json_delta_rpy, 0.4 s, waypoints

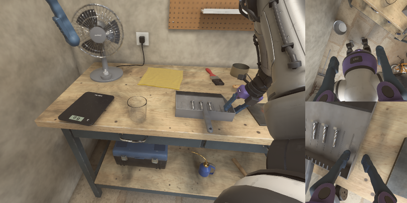R 302 -662 33, 38 5 -92, -64 -70 -30, 32. L 373 -56 407, 0 0 -100, 0 -100 0, 100. Camera 108 -55 469, 62 -50 -60, -63 -78 0

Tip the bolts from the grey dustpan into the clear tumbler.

{"right": {"position": {"x": 0.8, "y": -0.5, "z": -5.3}, "rotation": {"roll": -0.1, "pitch": 0.0, "yaw": 0.0}}, "left": {"position": {"x": -0.1, "y": 0.3, "z": 0.1}}}
